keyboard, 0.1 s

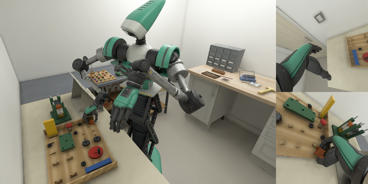R -327 740 901, 0 100 1, -98 1 -18, 41, tips 15 19 124, 24 75 125, 7 74 125, -10 40 66, -22 39 59. L -56 397 496, 0 100 0, 54 0 84, 96, tips 15 12 123, 21 -106 124, 4 -106 125, -13 -107 122, -28 -104 102. Base. Camera 1631, 1 48 88, 100 -2 0

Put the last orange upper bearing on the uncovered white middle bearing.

R> x8 thumb 0 2 0 index 0 -2 0 middle 0 -2 0
